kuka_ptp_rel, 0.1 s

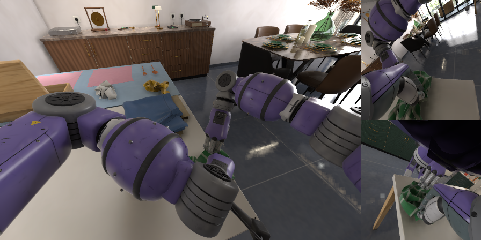R joints 108 23 -85 63 116 -106 -116, 489 -96 859, -7 3 -100, -94 34 8, 0, tips 14 46 121, 17 58 125, 4 55 123, -13 53 122. L joints 110 14 -100 132 32 -91 95, 365 -87 865, 7 -3 -100, -91 42 -8, 0, tips 14 -43 122, 17 -58 125, 4 -57 124, -13 -54 122. Torso joints 372. Base. Head 4 42. Camera 187 6 1258, 74 5 -67, 7 -100 0

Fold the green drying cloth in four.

R: PTP_REL {A1 0.40, A2 1.23, A3 0.80, A4 0.92, A5 1.45, A6 0.79, A7 3.45}
L: PTP_REL {A1 1.22, A2 1.50, A3 0.16, A4 1.19, A5 -0.14, A6 0.97, A7 -0.43}
